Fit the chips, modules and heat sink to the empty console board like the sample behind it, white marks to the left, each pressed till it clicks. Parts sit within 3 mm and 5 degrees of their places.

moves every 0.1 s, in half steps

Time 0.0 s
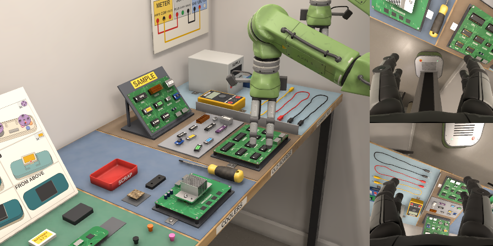C526 R595602574500600500479500402126t518426647i518574647m482574647r482426647e645566522 L544623493500600500521500598126t518574647i518426647m482426647r482574647e601576443

R502498497 L501498498
B503500497
B509502489
B519503479
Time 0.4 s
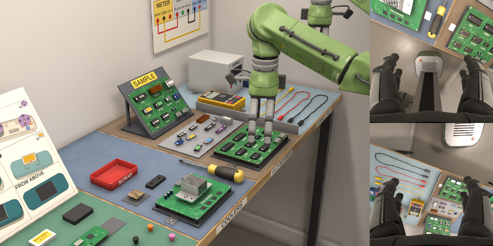C526 R596602575500600500477500403126t518426647i518574647m482574647r482426647e645566522 L543623496500600500523500597126t518574647i518426647m482426647r482574647e599576444

L497502498 B529505468
B538505458
B544506450
B550506445
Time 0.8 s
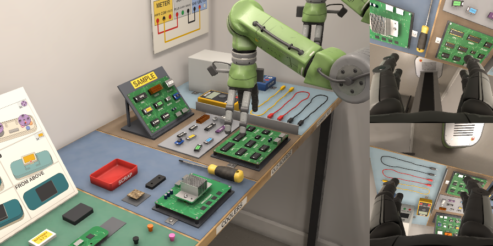C526 R594602585500600500465500407126t518426647i518574647m482574647r482426647e637566525 L532623512500600500536500593126t518574647i518426647m482426647r482574647e583576453

B554507440
B556507437
B556507437
B554507439
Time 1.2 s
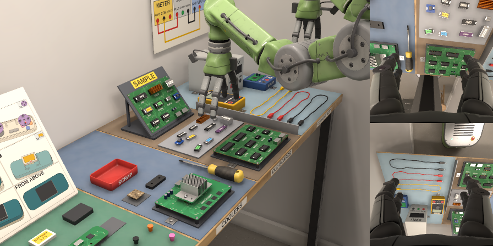C526 R594602598500600500448500414126t518426647i518574647m482574647r482426647e626566531 L519623538500600500552500586126t518574647i518426647m482426647r482574647e560576470

B551506443
B545506448
B539505456
B531505465
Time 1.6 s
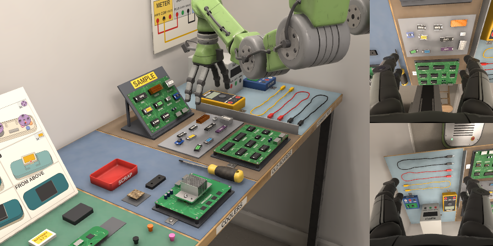C526 R596602609500600500436500423126t518426647i518574647m482574647r482426647e618566538 L514623560500600499564500577126t518574647i518426647m482426647r482574647e544576488

B522504476
B512502486
hold
hold
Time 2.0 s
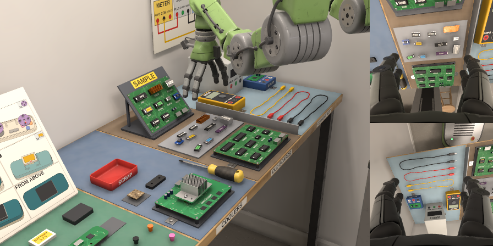C526 R597602611500600500434500425126t518426647i518574647m482574647r482426647e615566540 L513623565500600500566500575126t518574647i518426647m482426647r482574647e539576494

hold
hold
hold
hold
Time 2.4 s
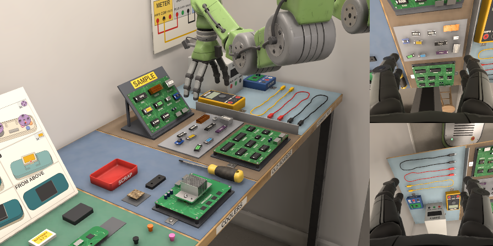C526 R597602611500600500434500425126t518426647i518574647m482574647r482426647e615566541 L513623565500600500566500575126t518574647i518426647m482426647r482574647e539576494

hold
hold
hold
hold
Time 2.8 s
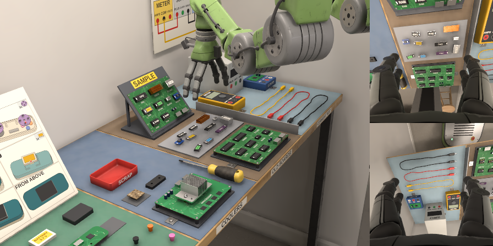C526 R597602611500600500434500425126t518426647i518574647m482574647r482426647e615566541 L513623565500600500566500575126t518574647i518426647m482426647r482574647e539576494

hold
hold
hold
hold
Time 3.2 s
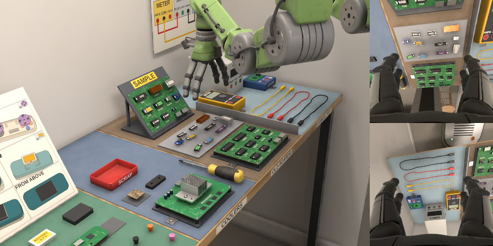C526 R597602611500600500434500425126t518426647i518574647m482574647r482426647e615566541 L513623565500600500566500575126t518574647i518426647m482426647r482574647e539576494

hold
hold
hold
hold
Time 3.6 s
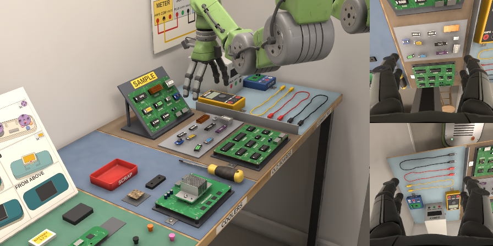C526 R597602611500600500434500425126t518426647i518574647m482574647r482426647e615566541 L513623565500600500566500575126t518574647i518426647m482426647r482574647e539576494

R488504490500494500500t500502500i500498500m500498500r500502500 L497500498
R472512481502488501500t500508500i500492500m500492500r500508500 L489504498
R450522467502478501500t500512500i500488500m500488500r500512500 L480504494
R433530456502468501500t500511500i500489500m500489500r500511500 L471504486
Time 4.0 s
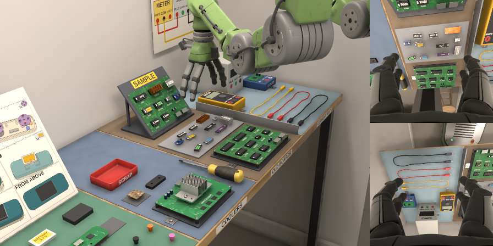C526 R590606607500600500443500418111t518437647i518563647m482563647r482437647e615568539 L510624565500600500566500575126t518574647i518426647m482426647r482574647e538576494

R416540445502462504500t500508499i500490499m500490499r500511499 L455504478
R404544439502456504500t500505500i500489500m500489500r500511500 L441506469
R399546436502454504500t500505500i500489500m500489500r500511500e498526484 L429506463
R399548436501454506500t500506500i500488499m500488499r500512499e495518490 L423506457
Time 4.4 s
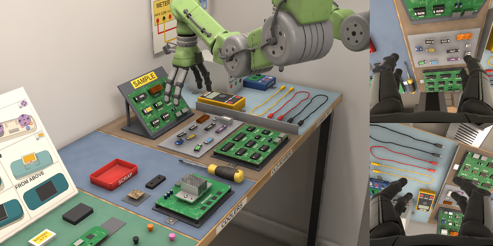C526 R570615595498600502471501404090t518444647i518550647m482550647r482450647e615575534 L497625559500600500566500575126t518574647i518426647m482426647r482574647e534576492

R401548435498454506500t500508500i500489495m500489495r500511495e491524496 L417504448e484500492
R400546437498454506500t500508500i500488489m500488489r500512489 L414504441
R400546437500454507500t500509499i500487486m500487486r500513486 L410502434
R400548437500454507500t500509495i500489489m500489489r500511489 L406502424
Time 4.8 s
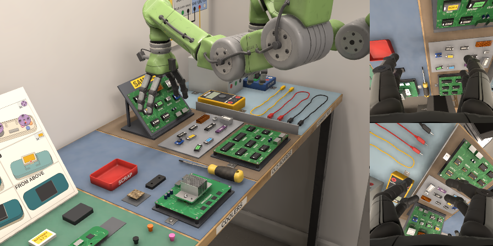C526 R548626582495600500505500400061t518456646i518533634m482533634r482468634e612580535 L479626546500600500566500575126t518574647i518426647m482426647r482574647e528576488

R399548439500454507500t500509491i500490494m500490494r500510494 L408502414
R399546439498454506500t500509488i500490498m500490498r500509498 L409502405
R399546439498454506500t500511489i500495500m500495500r500505500 L411502394
R399546439498454506500t500509493i500495500m500495500r500505500 L416500388
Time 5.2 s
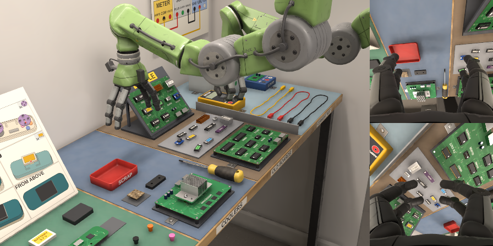C526 R527636569493600497537500407038t518469632i518523631m482523631r482477631e602584537 L459627526501600500566499575126t518574647i518426647m482426647r482574647e521575481

R399548439498454506500t500508497i500497500m500497500r500504500 L426500390
R399548439498454506500t500508499i500497500m500497500r500503500 L440500398
R401546440497454505500 L458500422
R402544441497454505500t500504500 L475498448
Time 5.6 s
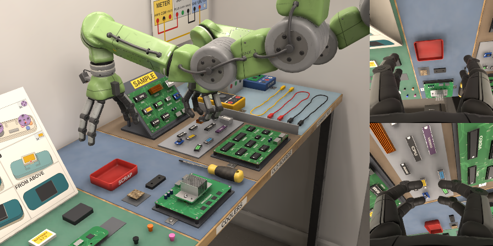C526 R506647556493599493566499425026t518478631i518520631m482520631r482480631e587584539 L447628507501600500566499575126t518574647i518426647m482426647r482574647e516575473

R410540448497458505500t500500499i500497499m500497499r500503499 L490496475
R421534456497464505500t500502498i500494497m500494497r500506497
R444524468498474506500t500500499i500499500m500499500r500501500 L504498501
R465516480499482504500t500501501i500502501m500502501r500497501
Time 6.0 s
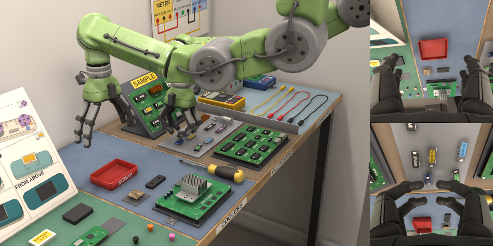C526 R491654547493599489582500442022t518479629i518517630m482517630r482483630e571579538 L446627505500600500566500575126t518574647i518426647m482426647r482574647e516574472

R483514489
R493512493
R498510496499500502500r500499500
R498504499i500501500m500501500
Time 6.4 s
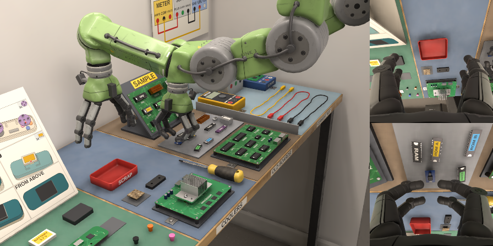C526 R488656545493599489583500444024t518480631i518519630m482519630r482480630e568578538 L447627505500600500566500575126t518574647i518426647m482426647r482574647e516574472

R502502501
hold
hold
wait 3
R504496501 L504496501
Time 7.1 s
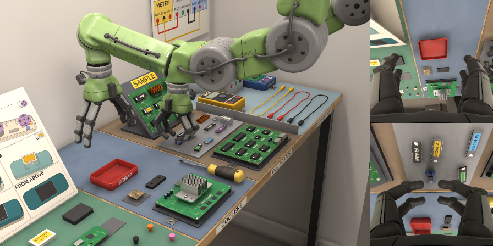C526 R488657545492599489583500444024t518480631i518520631m482520631r482480630e568578538 L447627505500600500566500575126t518574647i518426647m482426647r482574647e516574472

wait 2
R504498501
hold
R503500499t500503500i500497500m500497500r500503500
R502508497500496500500t500505500i500495500m500495500r500505500
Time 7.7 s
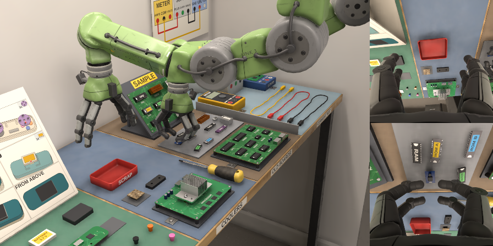C526 R489656545492599489583500444023t518480631i518519631m482519631r482480630e568578538 L447627505500600500566500575126t518574647i518426647m482426647r482574647e516574472

R503518495500492500500t500505500i500495500m500495500
R504518498i500495500m500495500r500505500
R503512499t500503500i500495500m500495500r500505500
R503506499t500503500i500495500m500495500r500505500
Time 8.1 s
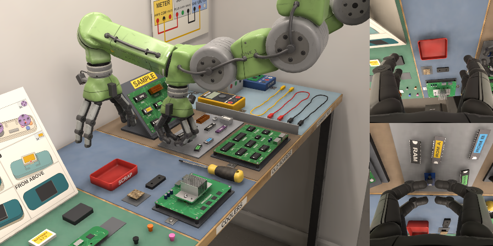C526 R489660545493599489585500447012t518486631i518513631m482513631r482486630e567578538 L447627505500600500566500575126t518574647i518426647m482426647r482574647e516574472

Rt500503500i500495500m500495500r500505500
Rt500504500i500495500m500495500r500505500
Rt500499500i500500499m500495500r500505500
Ri500501499m500495500r500505500
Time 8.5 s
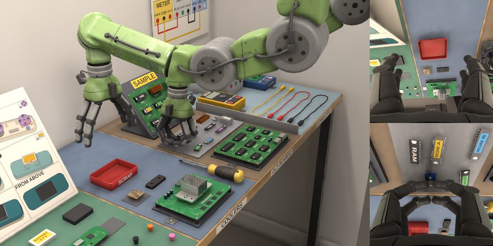C526 R489660545493599489585500447006t518488631i518510631m482507631r482492631e567578538 L447627505500600500566500575126t518574647i518426647m482426647r482574647e516574472

Rt500502499i500496498m500498499r500502499
Rt500506497i500491496m500495496r500505496
Rt500508496i500488494m500491493r500508493
Rt500506496i500491495m500493495r500507495
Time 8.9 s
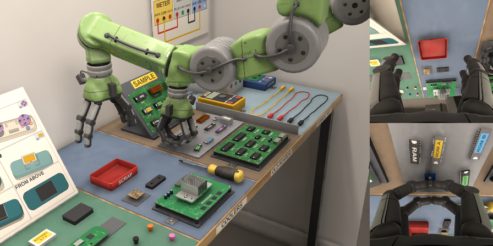C526 R489660545493599489585500447005t518488631i518509630m482506630r482494629e567578538 L447627505500600500566500575126t518574647i518426647m482426647r482574647e516574472

Rt500505497i500491496r500506497
Rt500506497i500490495r500506496
R504488501i500490494m500493495r500507495
R506474502
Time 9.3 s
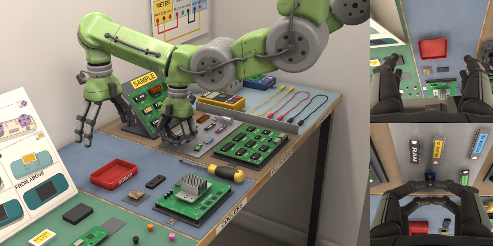C526 R489659545493599489585500447005t518488631i518509631m482506629r482494629e567578538 L447627505500600500566500575126t518574647i518426647m482426647r482574647e516574472

R518458502
R536452504
R562458507
R586468511500502500500
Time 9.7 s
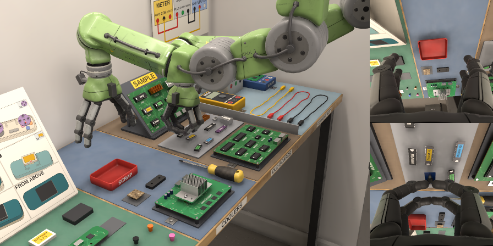C526 R495651546492599489585500447005t518488631i518509631m482506629r482494629e576581537 L447627505500600500566500575126t518574647i518426647m482426647r482574647e516574472

R610480515
R623488516498502499500
R628496517498502499500
R628500517
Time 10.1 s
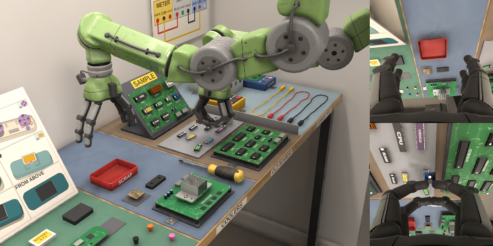C526 R516648548492599488584501446005t518488631i518509631m482506629r482494629e599587535 L447627505500600500566500575126t518574647i518426647m482426647r482574647e516574472

R628502517501502498500
R626504516501504498500
R615506513 L503498499
R600510511499502497500
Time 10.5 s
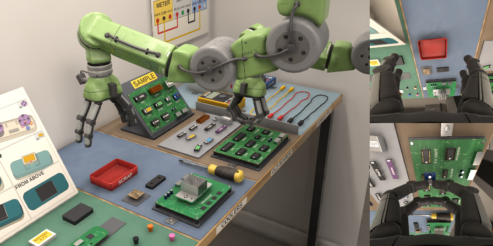C526 R545648552491599489583501444005t518488631i518509631m482506629r482494629e621588528 L447627505500600500566500575126t518574647i518426647m482426647r482574647e516574472

R574516510
R548520507
R525520502
R510520499
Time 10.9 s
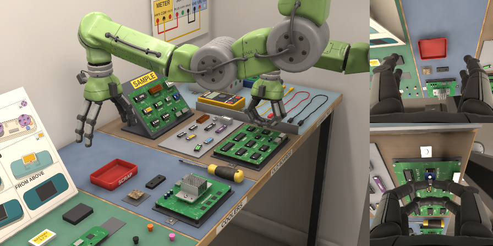C526 R556652554492599488582500443005t518488631i518509631m482506629r482494629e628587523 L447627505500600500566500575126t518574647i518426647m482426647r482574647e516574472

R503514499
R500506500
hold
hold
R503500499
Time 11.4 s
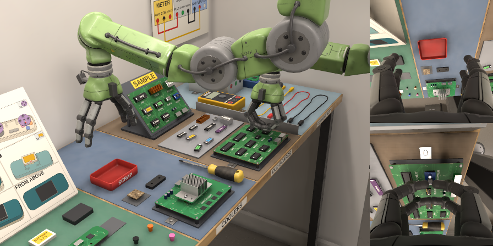C526 R556654554492599488583500444005t518488631i518509631m482506629r482494629e628588523 L447627505500600500566500575126t518574647i518426647m482426647r482574647e516574472

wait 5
R501500498
hold
hold
hold
R501502498t500510494i500484489m500487492r500513492
R499504497500502500500t500513492i500480486m500484489r500516489
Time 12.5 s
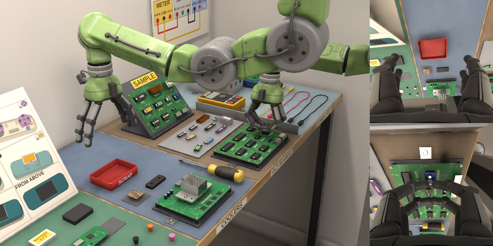C526 R556654553492599489582500443005t518489631i518509631m482506629r482494629e628588524 L447627505500600500566500575126t518574647i518426647m482426647r482574647e516574472

R499506497
R501508498t500514491i500479485m500483488r500517489
R503514499
R504518498
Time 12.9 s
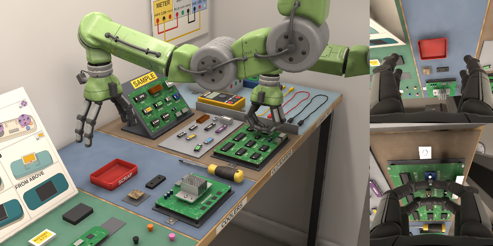C526 R555656553492599489582500443004t518489631i518509631m482505629r482495628e628588524 L447627505500600500566500575126t518574647i518426647m482426647r482574647e516574472

R504524498
R507532497
R508536498
R509536497i500478488
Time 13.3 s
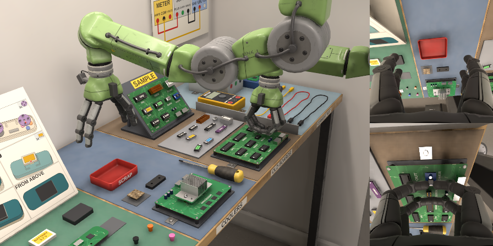C526 R555657553491599490582501443006t518489628i518511628m482505629r482495629e628589524 L447627504500600500566500575126t518574647i518426647m482426647r482574647e516574472

R509534497
hold
R509532497
hold
R509526497t500510497i500482494m500486492r500513492
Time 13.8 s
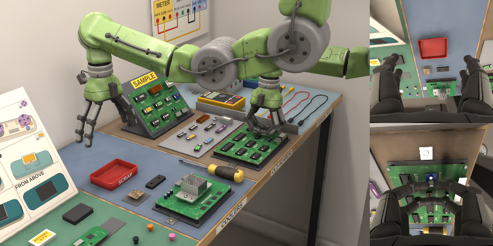C526 R555658554492599491582502443006t518490627i518512627m482505629r482495629e628589524 L447627504500600500566500575126t518574647i518426647m482426647r482574647e516574472

R509502497t500503499i500493498m500495497r500505497
R508478498494502501500t500499500i500499500m500501500r500499500
R498470506496512502500t500499499i500502499
R488470518499528502500t500499499i500504500m500501500r500499500
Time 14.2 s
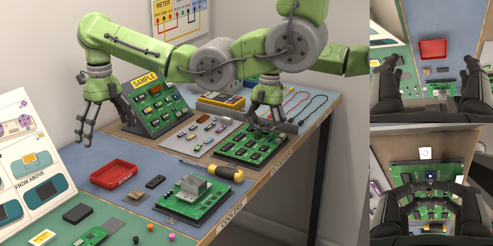C526 R555655554492599489581500442005t518488628i518509627m482507630r482493629e628588524 L447627505500600500566500575126t518574647i518426647m482426647r482574647e516574472

R474482533500552500500t500492501i500509501m500511500r500489500e471494515
R458488549500574500500t500486504i500514503m500517501r500483501e457500522
R443492565499594502500t500487503i500514502m500517501r500483501
R435496574499604502500i500509502r500489501
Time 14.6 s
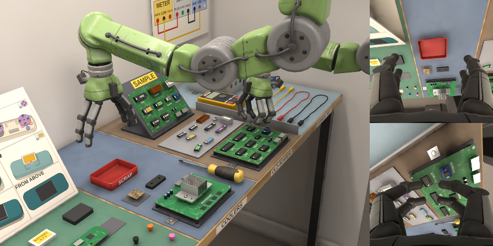C526 R547652564487599494541500409031t518476630i518523630m482521630r482479630e621589528 L447627504500600500566500575126t518574647i518426647m482426647r482574647e516574472

R432498578500610500500t500498500m500506500
R435500574500610500500
R442500567502600501500m500501500r500499500
R450500558502586501500r500499500
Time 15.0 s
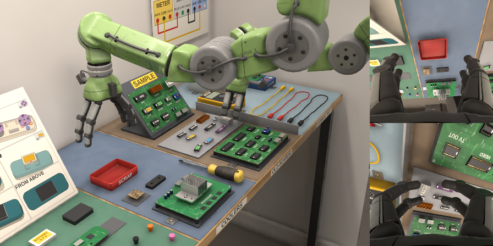C526 R534652578487599503474500403037t518473630i518527631m482527631r482474630e606590536 L447627505500600500566500575126t518574647i518426647m482426647r482574647e516574472

R465502542502564501500
R477504528502542501500
R487510516502522501500
R492512509
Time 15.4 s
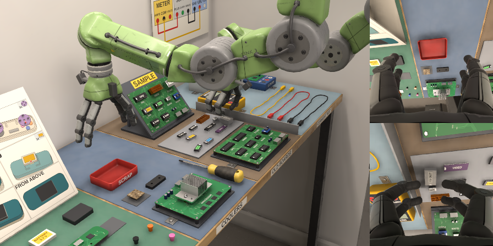C526 R526653587489599509437500423037t518473630i518527631m482527631r482473630e599590541 L447627505500600500566500575126t518574647i518426647m482426647r482574647e516574472

R498510503
R499504502
hold
hold
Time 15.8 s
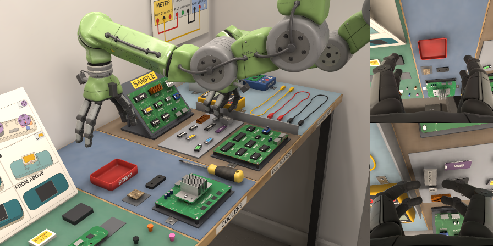C526 R526655588489599509436500423037t518473630i518527631m482527631r482473630e598590541 L447627505500600500566500575126t518574647i518426647m482426647r482574647e516574472

hold
R503512499t500505500i500495500m500495500r500505500
R506522499498502499500
R506520499i500495500m500495500r500505500
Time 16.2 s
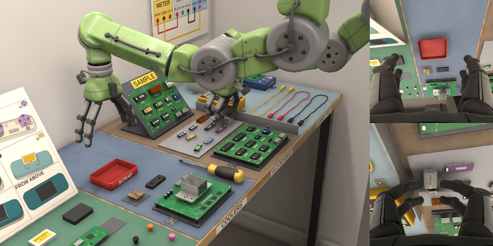C526 R526658588490599509436500423029t518478630i518523631m482523631r482477630e598590541 L447627505500600500566500575126t518574647i518426647m482426647r482574647e516574472

R502510501t500502500i500495500m500495500r500505500
R502506501i500495500m500495500r500505500
R503502499t500502500i500495500m500495500r500505500
Rt500503500i500495500m500495500r500505500
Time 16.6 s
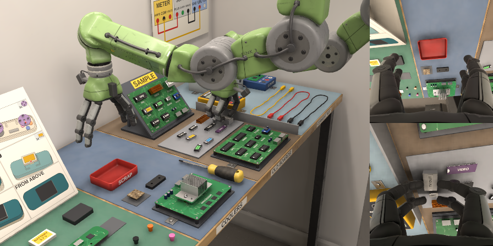C526 R526659588490599509436500423022t518480631i518518631m482517631r482483630e598591542 L447627505500600500566500575126t518574647i518426647m482426647r482574647e516574472

Rt500499500i500499500m500495500r500505500
Rm500495500r500505500
Ri500500499m500495500r500505500
Rm500495500r500505500
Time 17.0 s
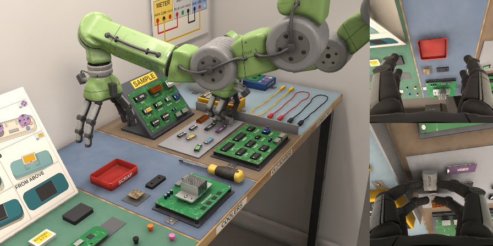C526 R526659588490599509436500423023t518478630i518517631m482511631r482489631e598591542 L447627505500600500566500575126t518574647i518426647m482426647r482574647e516574472

Rm500495500r500505500
Rm500495500r500505500
Rm500495500r500505500
Rt500506499i500496499m500497498r500503498
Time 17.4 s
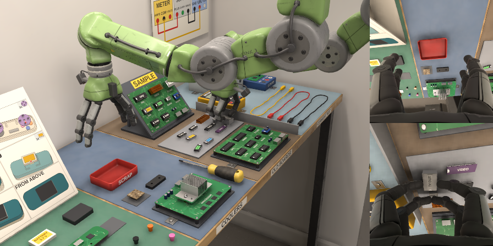C526 R526659588490599509436500423023t518479630i518517630m482507631r482493631e598591542 L447627505500600500566500575126t518574647i518426647m482426647r482574647e516574472

Rt500509497i500491496m500493495r500506495
Rt500507498i500492497m500494496r500505496
Ri500493498m500496498r500504498
Ri500492497m500495497r500505498
Rt500506498i500491496m500494497r500506497
hold
Rt500507497i500489495m500493496r500507496
R503500499t500508496m500492495r500508495
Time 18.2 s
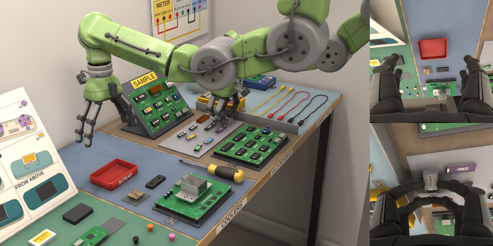C526 R526658588490599509436500423020t518481631i518517631m482506630r482494630e598590542 L447627505500600500566500575126t518574647i518426647m482426647r482574647e516574472

R503490499i500488494m500491495r500509495
R504476498501498503500
R507458493501488503500
R514452483500472500500
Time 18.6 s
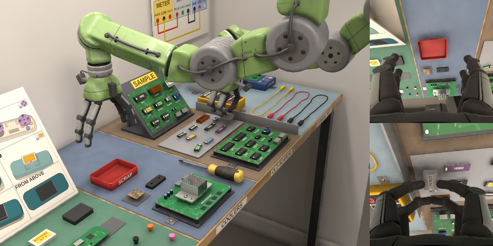C526 R527653587488599508440500420020t518481631i518517631m482506630r482494630e600590541 L447627505500600500566500575126t518574647i518426647m482426647r482574647e516574472

R522456469500446500500
R533468457500426500500
R539480447500406500500
R544490440500394500500
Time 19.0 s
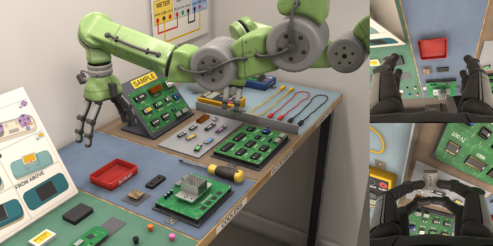C526 R533647577485599501494500400020t518481631i518517631m482506630r482494630e607589536 L447627505500600500566500575126t518574647i518426647m482426647r482574647e516574472

R546498437501388498500
R545502439501390498500
R540506443498400499500
R535510451498412499500
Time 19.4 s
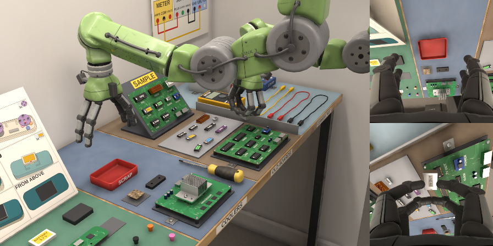C526 R542647564489599491564500423020t518481631i518517631m482506630r482494630e615588531 L447627505500600500566500575126t518574647i518426647m482426647r482574647e516574472

R526516464500434500500
R518520476500456500500
R510520488498478499500
R505518496
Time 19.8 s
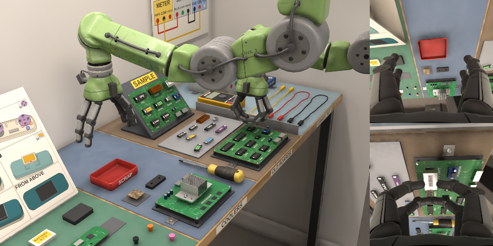C526 R545651560492599488583500444020t518481631i518517631m482506630r482494630e618588529 L447627505500600500566500575126t518574647i518426647m482426647r482574647e516574472

R503512499
R501506498
hold
hold
hold
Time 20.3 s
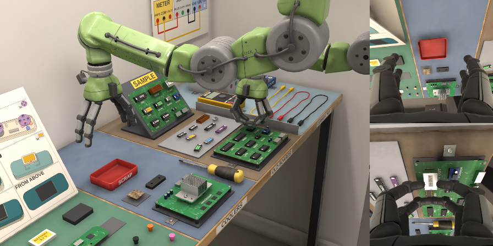C526 R545653560493599488582499443020t518481631i518517631m482506630r482494630e617588530 L447627505500600500566500575126t518574647i518426647m482426647r482574647e516574472

R501500503t500512494i500482491m500486491r500514491
R499502504501500503500t500515491i500479487m500483487r500517487
Ri500478487m500482487r500518487
R500502500t500517490i500477486m500480487r500519487
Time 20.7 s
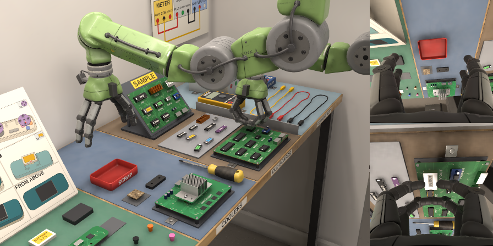C526 R545653561491599488582500443020t518482631i518517631m482505629r482495629e617588530 L447627505500600500566500575126t518574647i518426647m482426647r482574647e516574472

R503506499
R503510499
R503512499
R503518499
